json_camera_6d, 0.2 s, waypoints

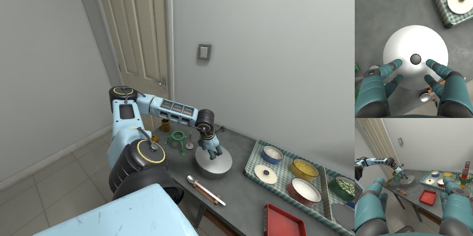R 362 289 31, -6 -47 88, 97 20 17, 112, tips 19 -66 131, 19 66 131, -19 66 131, -19 -66 131. L 165 163 586, 28 69 67, 40 55 -73, 46, tips 19 31 131, 19 -31 131, -19 -31 131, -19 31 131. Base. Head 66 36. Camera 1400, 0 -81 -59
{"right": {"position": [0.362, 0.289, 0.031], "rotation": [0.253, -0.862, -0.439, 0.966, 0.198, 0.168], "gripper": 0.112, "thumb": [0.019, -0.066, 0.131], "index": [0.019, 0.066, 0.131], "middle": [-0.019, 0.066, 0.131], "ring": [-0.019, -0.066, 0.131]}, "left": {"position": [0.165, 0.163, 0.586], "rotation": [0.869, -0.479, 0.124, 0.405, 0.545, -0.734], "gripper": 0.046, "thumb": [0.019, 0.031, 0.131], "index": [0.019, -0.031, 0.131], "middle": [-0.019, -0.031, 0.131], "ring": [-0.019, 0.031, 0.131]}, "base": [0.000, 0.000, 0.000], "head": [1.158, 0.632]}

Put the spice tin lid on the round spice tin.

{"right": {"position": [0.362, 0.289, 0.031], "rotation": [0.252, -0.862, -0.439, 0.966, 0.197, 0.167], "gripper": 0.112, "thumb": [0.019, -0.066, 0.131], "index": [0.019, 0.066, 0.131], "middle": [-0.019, 0.066, 0.131], "ring": [-0.019, -0.066, 0.131]}, "left": {"position": [0.087, 0.076, 0.562], "rotation": [0.841, -0.536, 0.068, 0.404, 0.541, -0.737], "gripper": 0.070, "thumb": [0.019, 0.043, 0.131], "index": [0.019, -0.043, 0.131], "middle": [-0.019, -0.043, 0.131], "ring": [-0.019, 0.043, 0.131]}, "base": [0.000, 0.000, 0.000], "head": [1.156, 0.632]}
